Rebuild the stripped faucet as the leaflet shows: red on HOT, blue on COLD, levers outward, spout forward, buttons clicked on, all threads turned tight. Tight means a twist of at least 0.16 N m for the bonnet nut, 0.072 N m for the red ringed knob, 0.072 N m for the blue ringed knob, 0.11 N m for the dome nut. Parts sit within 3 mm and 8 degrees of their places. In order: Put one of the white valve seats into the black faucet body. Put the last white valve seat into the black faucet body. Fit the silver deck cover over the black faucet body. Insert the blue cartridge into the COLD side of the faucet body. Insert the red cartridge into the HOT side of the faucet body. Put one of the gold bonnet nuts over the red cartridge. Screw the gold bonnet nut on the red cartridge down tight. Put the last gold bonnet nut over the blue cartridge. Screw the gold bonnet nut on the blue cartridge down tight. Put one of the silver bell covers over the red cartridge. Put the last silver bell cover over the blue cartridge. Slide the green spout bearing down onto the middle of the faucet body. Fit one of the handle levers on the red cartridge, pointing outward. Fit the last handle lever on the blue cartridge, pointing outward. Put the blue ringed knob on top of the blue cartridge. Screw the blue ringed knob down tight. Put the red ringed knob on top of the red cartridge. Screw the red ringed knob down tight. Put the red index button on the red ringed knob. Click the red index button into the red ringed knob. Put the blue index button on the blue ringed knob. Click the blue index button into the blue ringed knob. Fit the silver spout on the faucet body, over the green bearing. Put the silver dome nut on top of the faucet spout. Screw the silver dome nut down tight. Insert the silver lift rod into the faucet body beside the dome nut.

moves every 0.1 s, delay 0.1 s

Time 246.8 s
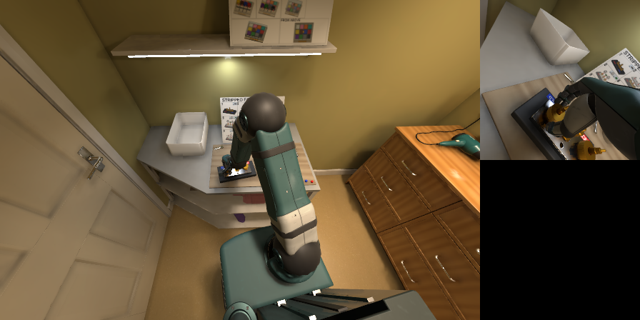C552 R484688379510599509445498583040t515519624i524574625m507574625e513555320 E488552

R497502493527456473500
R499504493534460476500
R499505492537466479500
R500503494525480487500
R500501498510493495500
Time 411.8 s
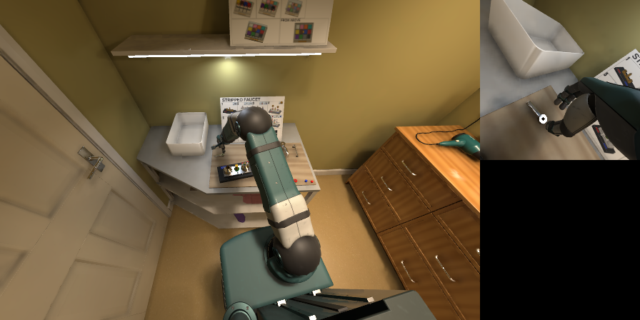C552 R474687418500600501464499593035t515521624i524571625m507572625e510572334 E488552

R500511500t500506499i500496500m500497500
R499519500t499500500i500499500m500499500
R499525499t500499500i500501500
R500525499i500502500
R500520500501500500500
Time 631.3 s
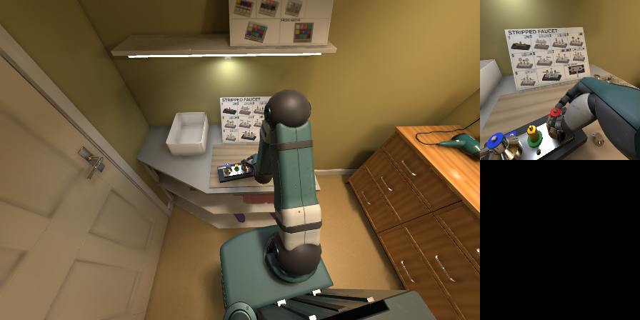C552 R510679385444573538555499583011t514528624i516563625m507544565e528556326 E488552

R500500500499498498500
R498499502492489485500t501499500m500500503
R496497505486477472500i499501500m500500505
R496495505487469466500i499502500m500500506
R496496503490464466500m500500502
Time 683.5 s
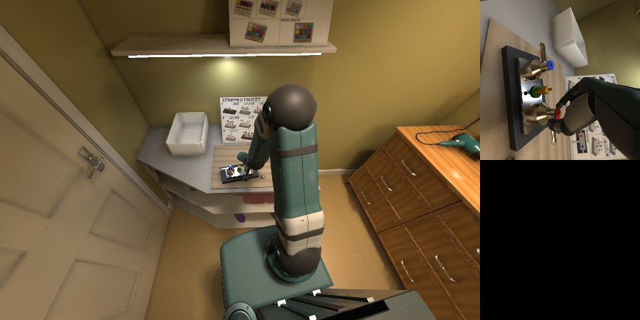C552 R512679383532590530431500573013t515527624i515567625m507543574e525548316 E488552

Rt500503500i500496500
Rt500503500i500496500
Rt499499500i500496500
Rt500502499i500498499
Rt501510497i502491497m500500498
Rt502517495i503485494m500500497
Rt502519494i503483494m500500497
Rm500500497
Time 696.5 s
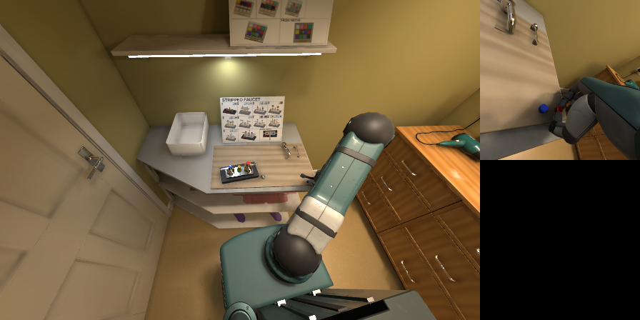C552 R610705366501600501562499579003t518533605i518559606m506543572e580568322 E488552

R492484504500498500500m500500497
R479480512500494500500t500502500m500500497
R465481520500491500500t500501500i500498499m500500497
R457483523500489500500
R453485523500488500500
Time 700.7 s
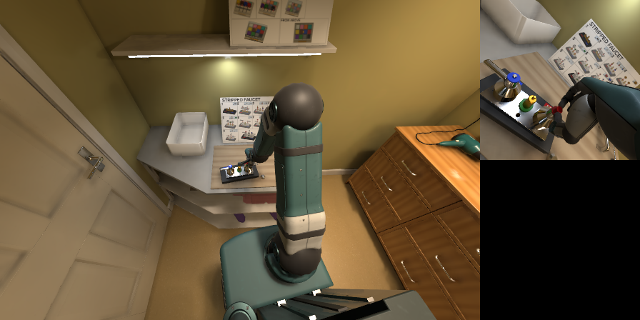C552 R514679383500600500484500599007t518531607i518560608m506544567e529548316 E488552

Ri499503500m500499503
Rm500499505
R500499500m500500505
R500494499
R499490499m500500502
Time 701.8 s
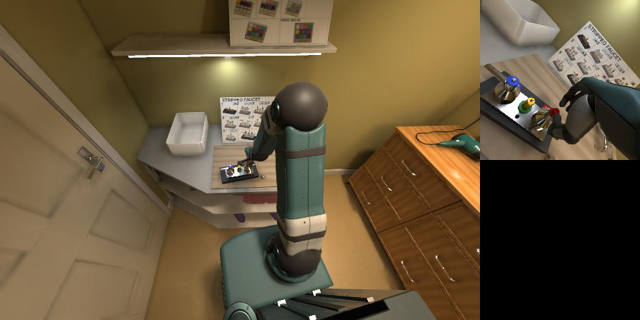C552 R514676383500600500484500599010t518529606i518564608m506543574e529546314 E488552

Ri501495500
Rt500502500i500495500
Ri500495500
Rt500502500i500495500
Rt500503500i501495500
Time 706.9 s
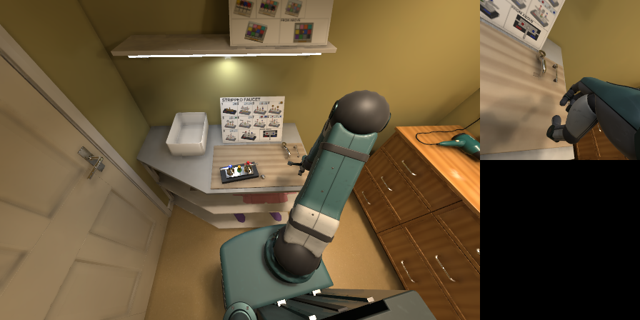C552 R589685374500600500547500588015t517526607i517567608m506544574e562552316 E488552

R529515483499508500500
R516515491
R506510496500501499500
R503504498
hold
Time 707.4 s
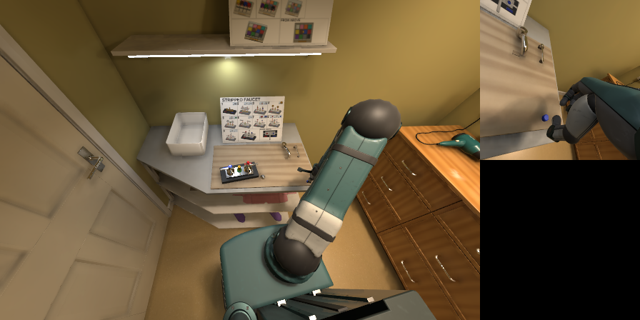C552 R601692367500600500557500582014t517526607i517567608m506544574e571557316 E488552

hold
hold
R500507500
R499514499
R499518499
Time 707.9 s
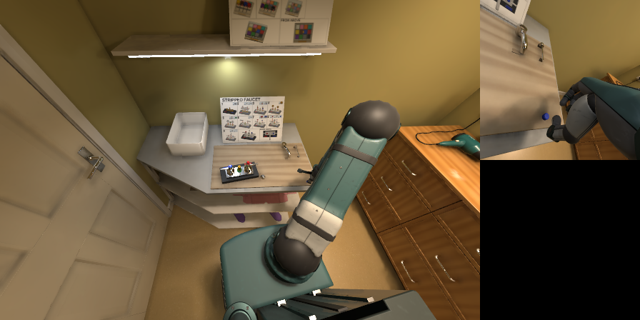C552 R602694367500600500557500582014t517526607i517567608m506544574e572558317 E488552

R500519499
R500518499
R500516500
R500514500
R500512500
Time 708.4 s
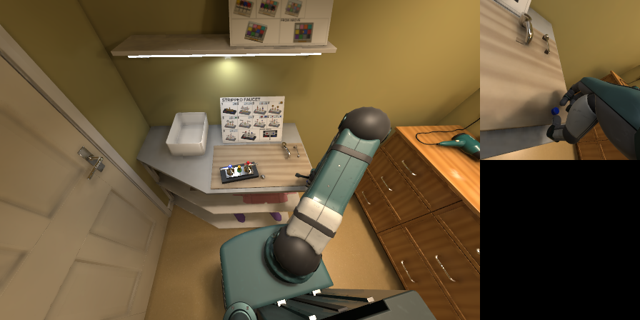C552 R601703366500600500557500582014t517526607i517567608m506544574e575565322 E488552

R500507500
R499503499
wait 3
R498502500t501501500
hold
R498502500
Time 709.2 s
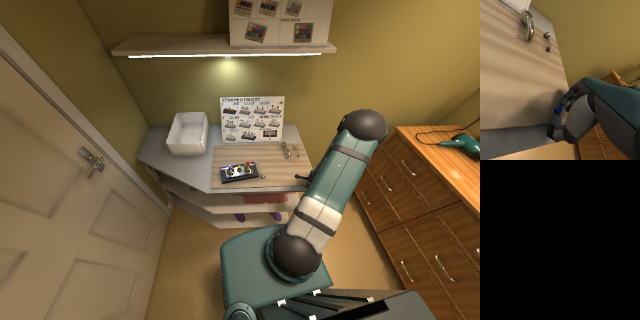C552 R601705367500600500557500582014t517527606i517567607m506544574e576567324 E488552

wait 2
Rt500499501i499500502
Rt500504500i500496501
hold
Rt500504500i501495500
Rt500503500i501495500
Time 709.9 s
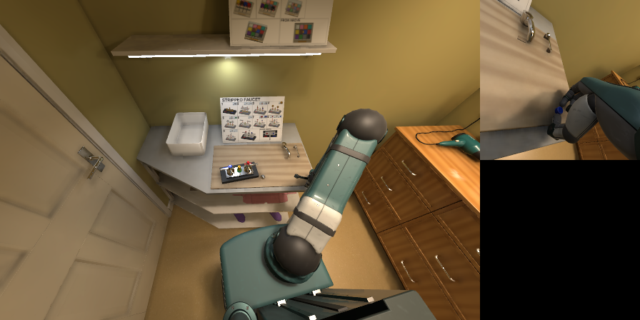C552 R601705367500600500557499582009t518530606i518564607m506544574e576567324 E488552

hold
Ri500496501
Rt500502500i500496501
Rt500499500i499500500
Rt500500499i500499499m500500499
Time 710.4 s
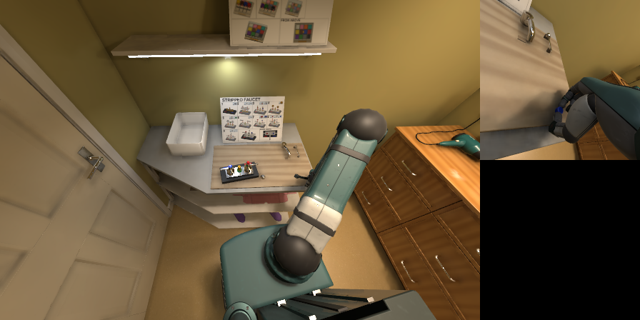C552 R601705367500600501557499582004t517533607i518559608m506544574e576567324 E488552

Rt500502499i500498499m500500497
R499501500
R494495503499498500500i500497500m500500497
R486488507499496500500t501503499m500500497
R474483515500493500500i501497499m500500497
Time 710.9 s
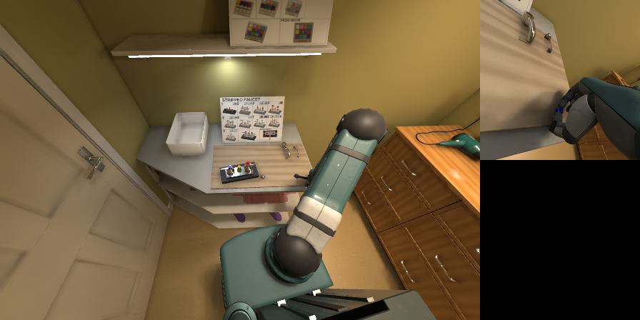C552 R600705367500600500556500583003t517533606i518559607m506544571e575567324 E488552

R463481521500490500500i501496499m500500497
R455482523500488500500t500503499m500500497
R452482522500488500500m500500497
R450482520500487500500
R449482518500487500500m500501498
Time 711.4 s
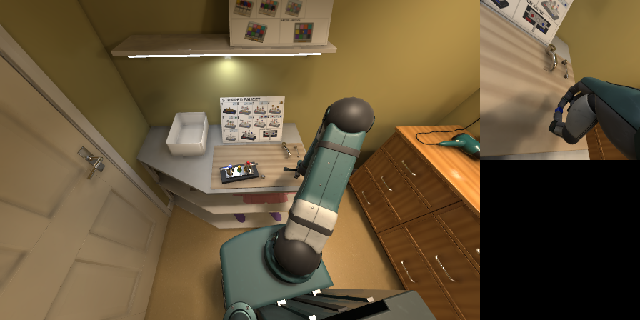C552 R582695377501600500540500592003t518533606i519558608m506544566e562559324 E488552

R448483516500488501500
R447482514500488501500
R446482511500488501500
R446482509500487500500
R446483506500487500500
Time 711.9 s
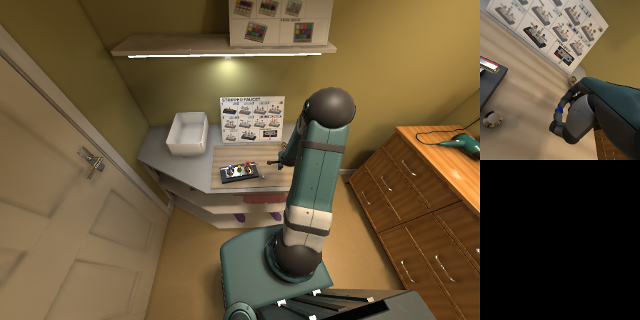C552 R553685385500600500516500599003t518534606i519558608m506545565e544551321 E488552

R446483504500488501500
R445482501500488501500
R445482499500488501500
R445482496500487501500
R446483494500488500500
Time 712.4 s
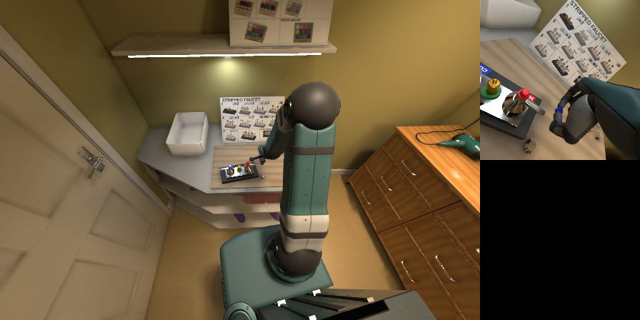C552 R528677387501600500495500600003t518534606i519558608m506545565e535547316 E488552

R446483491500488501500
R446483490500488501500
R448487487500488500500
R451493486500488500500
R459507486500490500500
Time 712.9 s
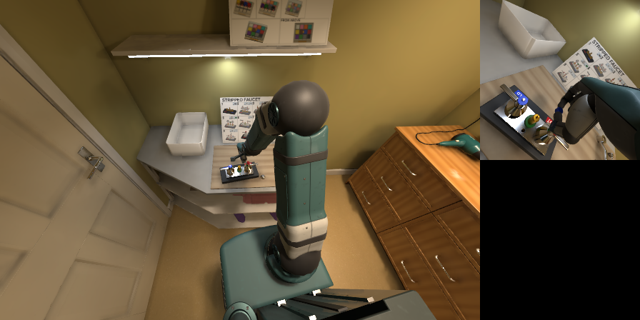C552 R501668382501600500473500596003t518534606i519558608m506545565e526543308 E488552

R469519489500493501500
R483524493
R493521498
R498512499
hold
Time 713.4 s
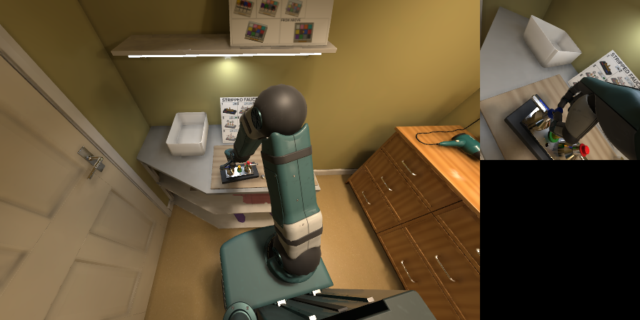C552 R489676378500600500463500593003t518534606i519558608m506545565e519547312 E488552

hold
hold
hold
R500503501
R500506501
R500507501
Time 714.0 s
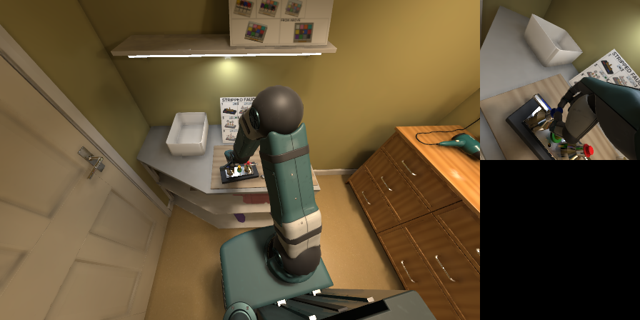C552 R488678378500600500463500593003t518534606i519558608m506545565e518548314 E488552

R500505501
R500503500
hold
hold
hold
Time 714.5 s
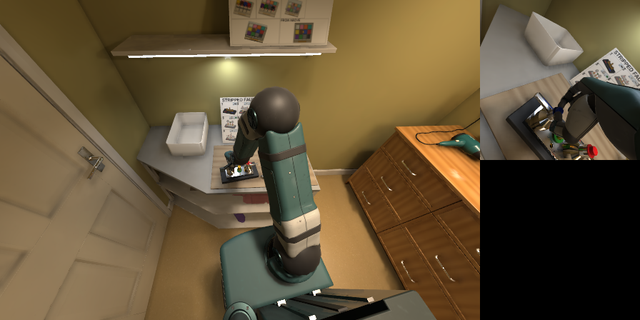C552 R488679378500600500463500593003t517534606i519558608m506545565e517549315 E488552

R501501500t500501500i500498499
Rt500500501i500499500
Rt500498500i500502500
Rt500495500i500504500
R500501500t500495501i500504500
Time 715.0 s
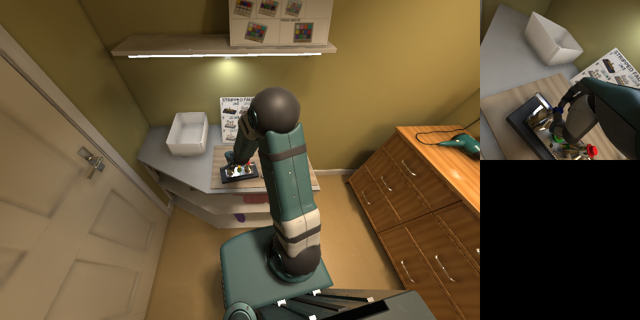C552 R488679378500600500463500593006t517531606i519560607m506545565e518549315 E488552

Rt500497500
Rt500500499i500503500
Rt500501499i499502500m500499504
R500497500m500500506
R501491499m500500506
R501490499500499499500m500500505
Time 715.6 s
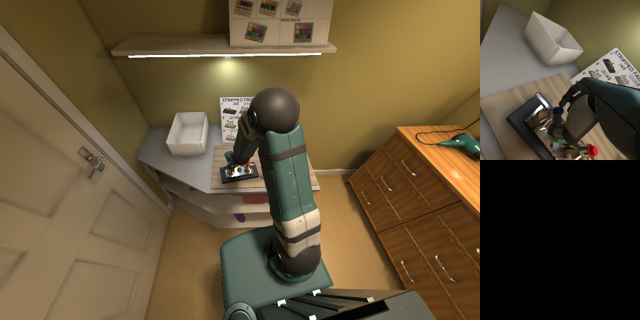C552 R488679378500600500463500593010t517529606i518564608m506544568e518549314 E488552

R501494499m500499504
Rm500500502
Rm500500502
Rm500500501
Rt500505500i500495500
hold
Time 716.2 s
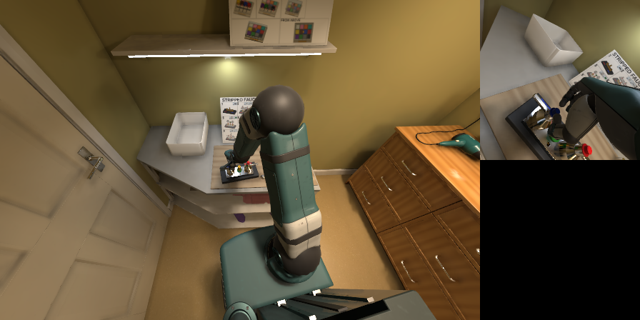C552 R489677378501600500462500593010t517529606i518564608m506544574e518547312 E488552

Ri500495500
Rt500502500i501495500
Ri501495500
Rt500498500i501495500
R500500500t500500499i500497498
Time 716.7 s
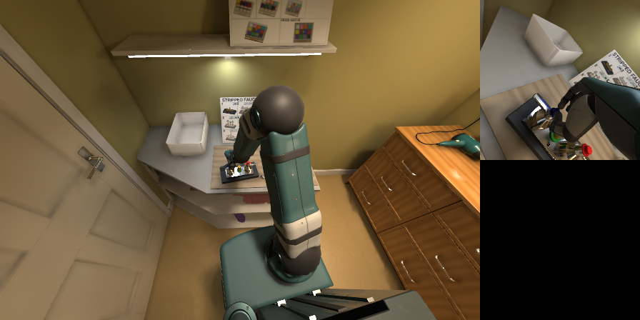C552 R489677378501600500462500593001t517534606i519557608m506543574e518547312 E488552

Rt500501499m500500499
Rt501504499i501496498m500500498
Rm500500498
Rt500503501i500497501m500500501
Rt500503501
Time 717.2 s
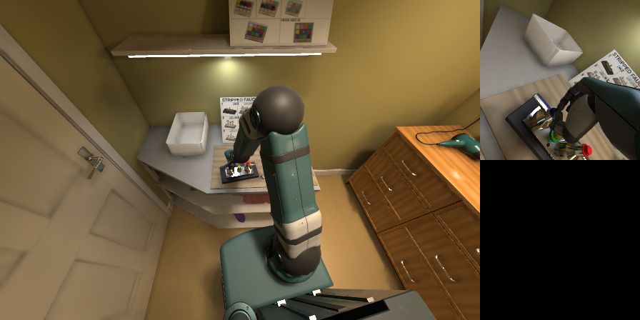C552 R489677378501600500462500593000t518536605i520553606m506543572e518547312 E488552

Rt500503501
Rt500504500
R500503500t500504500i500499500
R500508500t501509494i502491494m500500499
R500512500t502512492i503488492m500500497
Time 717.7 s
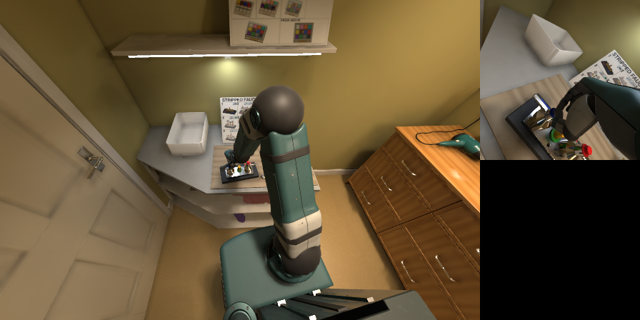C552 R488677378501600500462500593000t518541606i519552607m506543574e518548313 E488552

R500515500t504521484i505480484
R501515499t505527479i506476480m500500497
R501515499m500500497
Rm500500497
Rm500500497
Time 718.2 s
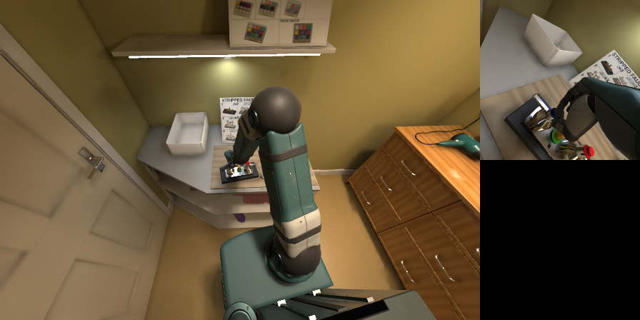C552 R488678379500600501463499593000t518541604i520551605m507543570e517548315 E488552

R501515499m500500497
R501510499m500500497
R501500499m500500497
R501492499
R501485499t505526478i506475478m500501498
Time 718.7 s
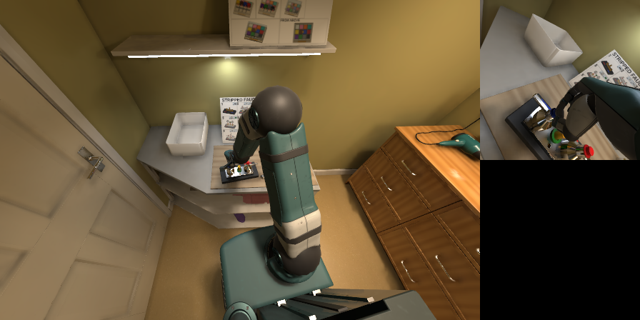C552 R488677378500600500462500593000t518542605i519551606m507543565e518548313 E488552

R501484500t505526479i506477480
R501492500t504524481i505478482m500501499
Rt504522483i505480484m500501500
Rt503519486i504483486m500500501
Rt503519487i504483487m500500502
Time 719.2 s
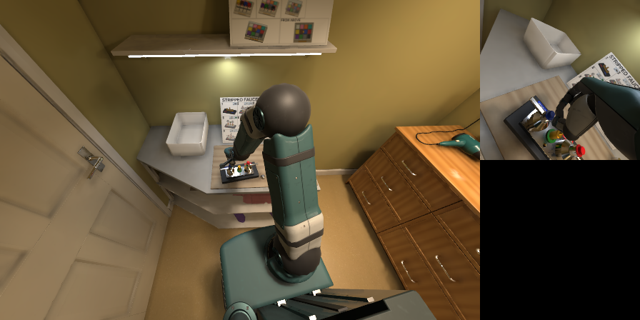C552 R489672378501600500462500593000t518542606i519550608m507545563e520545309 E488552

R500500500t503519485i504483486m500500501
Rt503518486i504484487m500500497
Rt503516487i504486488m500500497
Rt502514489i503488490
Rt502511491i503491492m500501497
R500502500t501507494i502495495
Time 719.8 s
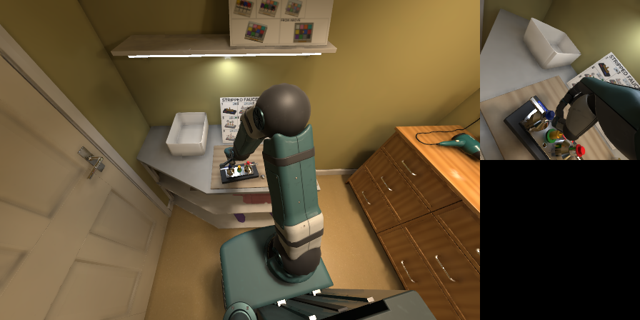C552 R489672378501600500462500593000t517541606i519551607m507545561e520545309 E488552

R500506500t500502497i501499498
R500510500t500498500i500502501m500501500
R500513500500501501500m500499503
R500513500m500499506
R500513500t501507496i501494496m500498507
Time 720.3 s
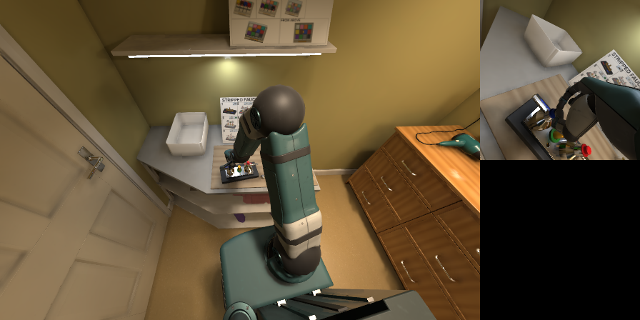C552 R488677378500600500463500593000t518539605i520553606m507545562e518547313 E488552

R500513499t503518487i504485488
R500517499t505526478i505478480m500500501
R501518499t505525481i504478483m500501498
R502518499t506526482
Rt500496505i499503505m499500500
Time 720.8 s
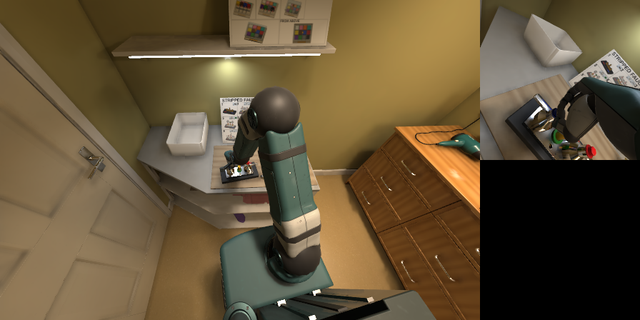C552 R488678379499600502463498593000t517541602i520552603m507545565e517549316 E488552

Rt501499504i500501504m499499510
hold
R502516499i499501505
R502511499
R502503499
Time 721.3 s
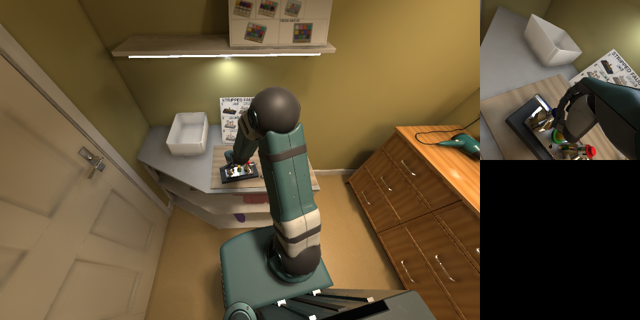C552 R488678379499600501463499593000t517540602i520551604m506544574e517548315 E488552

R502495499t501500502i499501502m500500499
R502488499t503513493i502489494m501500497
R501484500t505524482i505479483
R500487500t505526479i506477480m500500497
R500494500t505526479i506477480m500500497
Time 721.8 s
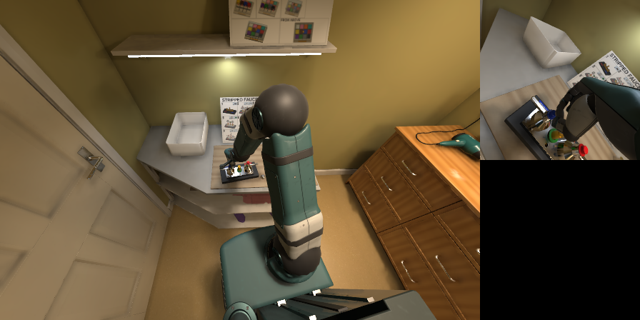C552 R488673378500600500463500593000t518541605i520551606m507544571e520545310 E488552

Rt505527478i506476479m500500497
Rm500500497
Rt506528476i507475477m500500497
Rt505524480i506478481m500500497
Rt503518486i504483487m500500497
Rt503514489i504487490m500500497
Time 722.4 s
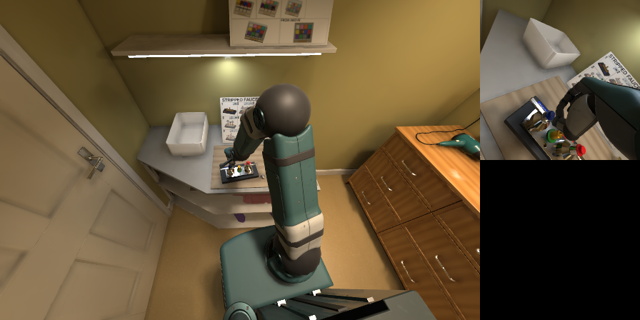C552 R488672378500600500463500593000t517542606i519551607m507544567e520545309 E488552

Rt502511491i503490492m500500497
Rt501508492i502493494m500500497
Rt501507495i502496498m500500499
Rt501498506i499507511m499497512
Rt499475519i499531521m498509543
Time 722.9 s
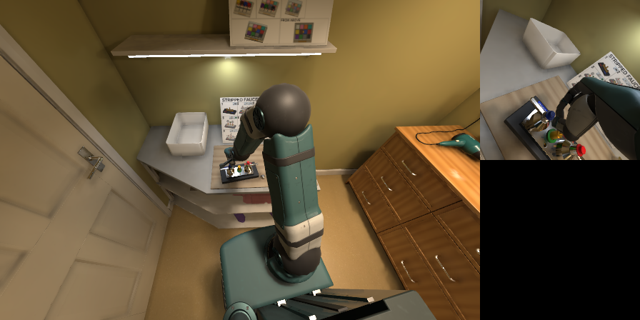C552 R488672378500600500463500593000t517541605i520551606m507544562e520545309 E488552

Rt497453518i502552515m499544559
Rt497451509i505547503m500559547
Rt500470500i505526497m501547520
Rt500486497m501522502
Rm501513499
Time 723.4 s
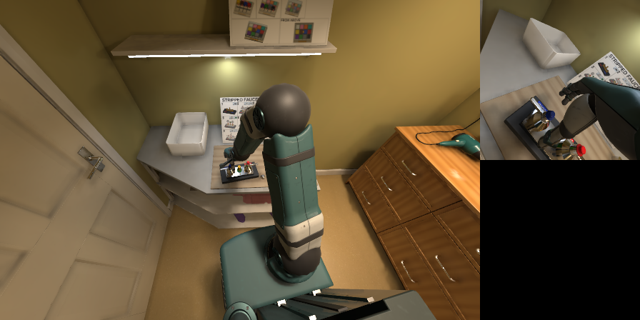C552 R488672378500600500463500593094t515491624i524606624m506593626e520545309 E488552

hold
Ri500499500
Rt500509502i500493502m500495500
Rt500510502i500491502m500495500
Rt500509501i500492501m500495500
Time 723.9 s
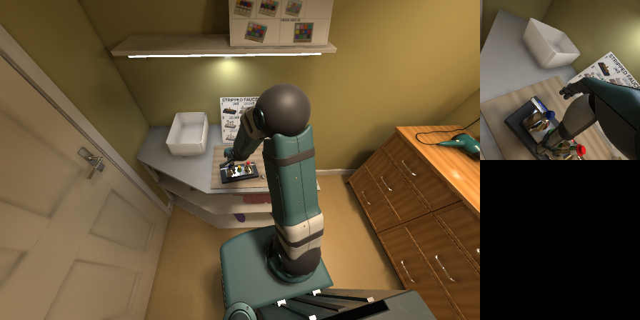C552 R488672378500600500463500593096t515488623i524605624m506605625e520545309 E488552

Rt500506500i500494500m500495500
Rt500505500i500496500m500495500
Rt500506500i500495500m500495500
Rt500506500i500495500m500495500
Rt500506500i500495500m500495500
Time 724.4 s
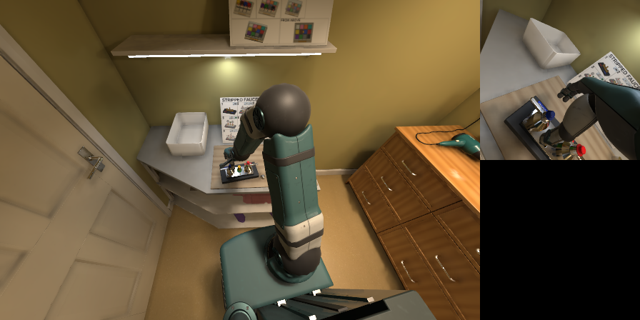C552 R488672378500600500463500593080t516501624i524594625m506596625e520545309 E488552

Rt500506500i500495500m500495500
Rt500505500i500495500m500495500
Rt500505500i500495500m500495500
Rt500505500i500495500m500495500
Rt500505500i500495500m500495500
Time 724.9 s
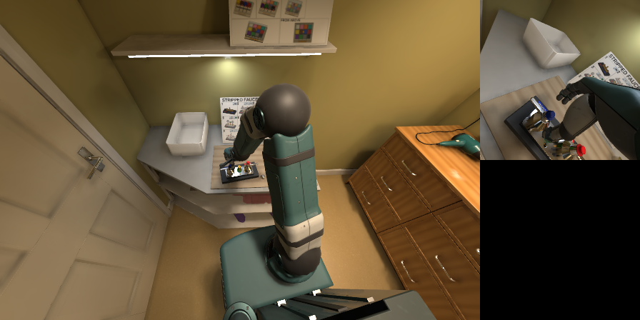C552 R488672378500600500463500593062t516510624i524585625m506587625e520545309 E488552

Ri500495500m500495500
Rt500504500i500495500m500495500
Rt500504500i500495500m500495500
Ri500495500m500495500
Rt500503500i500495500m500495500
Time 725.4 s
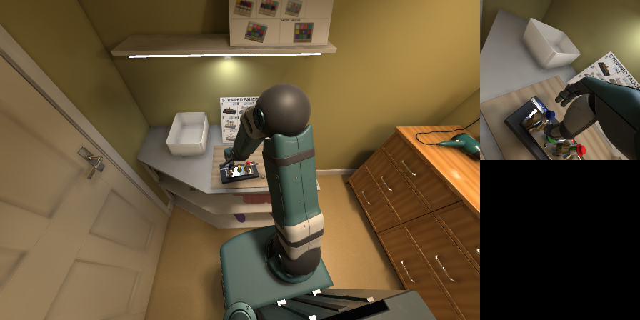C552 R488672378500600500463500593050t516515624i524578625m506581625e520545309 E488552

Rt500504500i500495500m500495500
Ri500495500m500495500
Rt500504500i500495500m500495500
Rt500504500i500495500m500495500
Rt500504500i500495500m500495500
